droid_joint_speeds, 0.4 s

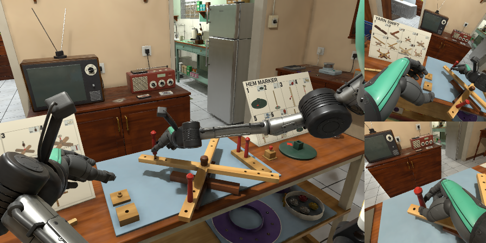R joints 33 -1 -44 55 -36 -56 136, 629 -45 132, 66 30 -69, 47 -88 6, 3, tips 16 34 124, 16 58 125, 7 45 63, -10 43 56, -22 42 51. L joints -1 22 20 108 69 -73 15, 443 263 284, 7 -79 -62, -100 -9 0, 48, tips 15 -15 124, 21 -78 125, 4 -78 125, -12 -79 122, -27 -81 109. Torso joints 429. Base. Camera 62 443 552, 61 -68 -40, -75 -66 -2

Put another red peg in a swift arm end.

[0.02, -0.04, -0.01, -0.15, -0.06, 0.07, 0.10, 0.99, 0.000, 0.000, 0.000, 0.000, 0.000, 0.000, 0.000, 0.000, 0.000, 0.000, 0.000, 0.000, 0.000, 0.000, 0.000, 0.00, 0.00, 0.00, 0.00, 0.00, 0.00, 0.00, 0.50, 0.000, 0.000, 0.000, 0.000, 0.000, 0.000, 0.000, 0.000, 0.000, 0.000, 0.000, 0.000, 0.000, 0.000, 0.000, 0.000, 0.000, 0.000, 0.000]
